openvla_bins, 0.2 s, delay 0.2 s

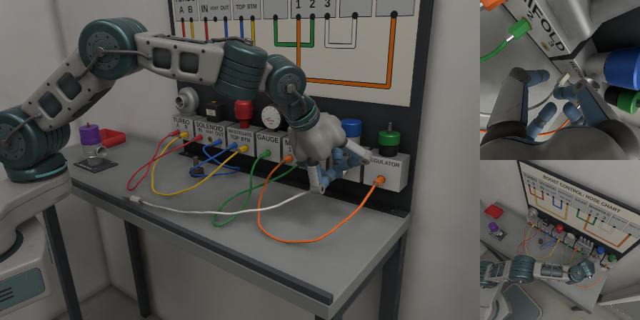R 204 27 833, 52 63 58, 75 -2 -66, 41, tips 0 -39 160, -4 0 148, 0 20 124, -21 0 124. Base. Camera 431, -5 -93 -36

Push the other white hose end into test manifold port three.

109 121 121 125 120 128 58 128 132 127 127 128 128 128 128 128 128 128 128 128 128 128
